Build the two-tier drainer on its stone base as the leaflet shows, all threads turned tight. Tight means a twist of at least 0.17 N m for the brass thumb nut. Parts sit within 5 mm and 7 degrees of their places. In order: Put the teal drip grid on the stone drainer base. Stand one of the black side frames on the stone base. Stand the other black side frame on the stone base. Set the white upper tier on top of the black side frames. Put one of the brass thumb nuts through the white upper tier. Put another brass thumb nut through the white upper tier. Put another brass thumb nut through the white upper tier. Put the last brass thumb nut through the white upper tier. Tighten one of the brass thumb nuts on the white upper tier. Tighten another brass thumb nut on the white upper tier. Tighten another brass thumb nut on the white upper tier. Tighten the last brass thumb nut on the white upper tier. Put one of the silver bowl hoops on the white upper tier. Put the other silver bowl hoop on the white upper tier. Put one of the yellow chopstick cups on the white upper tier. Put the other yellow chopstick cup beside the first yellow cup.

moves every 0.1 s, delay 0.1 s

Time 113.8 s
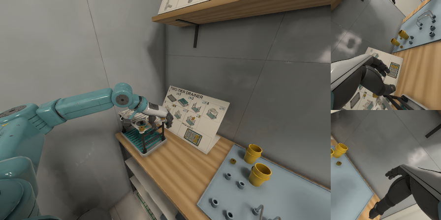C529 R636566261527594521550467580096t515488623i524605624m506606625e618558165 L496575352514596526403518486036t515479625i524428625m507428625e398544315 E534529

B517475450
B518473446
B517475451
B512482465
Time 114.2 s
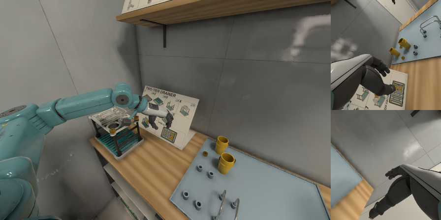C529 R635566261527594521551467580096t515488623i524605624m506606625e617558167 L496575351513596526402517486036t515479625i524428625m507428625e395544313 E534529

B505492484
hold
hold
hold
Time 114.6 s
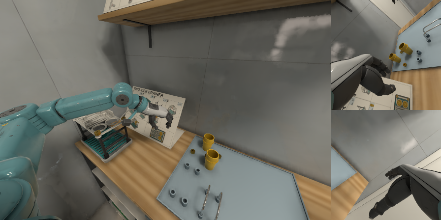C529 R635566261527594521550467580096t515488623i524605624m506606625e618558165 L496575352513596526402517486036t515479625i524428625m507428625e399544315 E534529

hold
hold
hold
L503500503500498500500
